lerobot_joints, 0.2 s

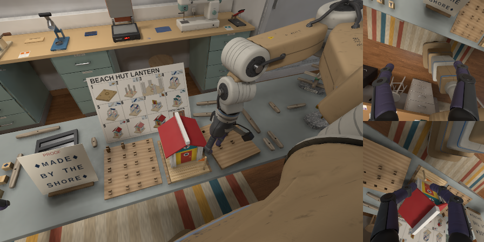R joints 100 64 -111 137 -75 -7 63, 252 -334 190, 5 6 -100, -14 99 5, 27, tips 0 -22 146, 0 21 147. L joints 121 30 -103 111 -83 26 -101, 342 223 345, 1 0 -100, 0 -100 0, 126, tips 0 75 146, 0 -74 147. Torso joints 605. Base. Head -38 48. Camera 61 -49 676, 53 -41 -74, -62 -79 -1
{"right_j1.pos": 99.6, "right_j2.pos": 64.2, "right_j3.pos": -110.8, "right_j4.pos": 136.7, "right_j5.pos": -74.5, "right_j6.pos": -7.3, "right_j7.pos": 62.6, "right_grip.pos": 21, "right_thumb_x.pos": 0.0, "right_thumb_y.pos": -22.2, "right_thumb_z.pos": 146.0, "right_index_x.pos": 0.0, "right_index_y.pos": 21.3, "right_index_z.pos": 146.8, "left_j1.pos": 120.8, "left_j2.pos": 30.4, "left_j3.pos": -103.0, "left_j4.pos": 111.4, "left_j5.pos": -83.3, "left_j6.pos": 25.5, "left_j7.pos": -100.5, "left_grip.pos": 100, "left_thumb_x.pos": 0.0, "left_thumb_y.pos": 74.5, "left_thumb_z.pos": 146.0, "left_index_x.pos": 0.0, "left_index_y.pos": -74.0, "left_index_z.pos": 146.6, "t1.pos": 604.6, "forward.pos": 0.0, "left.pos": 0.0, "turn_left.pos": 0.0, "pan.pos": -38.1, "tilt.pos": 48.1}

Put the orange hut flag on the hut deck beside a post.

{"right_j1.pos": 108.3, "right_j2.pos": 70.6, "right_j3.pos": -114.7, "right_j4.pos": 139.7, "right_j5.pos": -76.6, "right_j6.pos": -2.8, "right_j7.pos": 59.4, "right_grip.pos": 39, "right_thumb_x.pos": 0.0, "right_thumb_y.pos": -33.3, "right_thumb_z.pos": 145.9, "right_index_x.pos": 0.0, "right_index_y.pos": 32.9, "right_index_z.pos": 146.8, "left_j1.pos": 120.9, "left_j2.pos": 30.5, "left_j3.pos": -103.1, "left_j4.pos": 111.5, "left_j5.pos": -83.3, "left_j6.pos": 25.6, "left_j7.pos": -100.6, "left_grip.pos": 100, "left_thumb_x.pos": 0.0, "left_thumb_y.pos": 74.5, "left_thumb_z.pos": 146.0, "left_index_x.pos": 0.0, "left_index_y.pos": -74.0, "left_index_z.pos": 146.6, "t1.pos": 604.6, "forward.pos": -0.2, "left.pos": -0.1, "turn_left.pos": 0.0, "pan.pos": -38.0, "tilt.pos": 48.1}
